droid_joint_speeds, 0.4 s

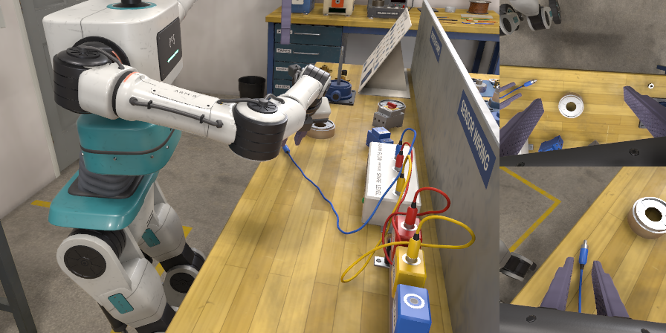R joints 79 14 -87 87 -79 60 -38, 418 131 53, -15 57 -81, 97 26 0, 30. L joints 141 64 -114 99 -65 109 -145, 396 367 284, 0 0 -100, 0 100 0, 128. Torso joints 351. Base. Camera 382 -936 548, -6 88 -48, 100 7 0

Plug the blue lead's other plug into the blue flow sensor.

[-0.05, -0.15, -0.05, -0.11, -0.07, -0.07, 0.04, 0.79, 0.00, 0.00, 0.00, 0.00, 0.00, 0.00, 0.00, 0.00, 0.000, 0.000, 0.000, 0.000]
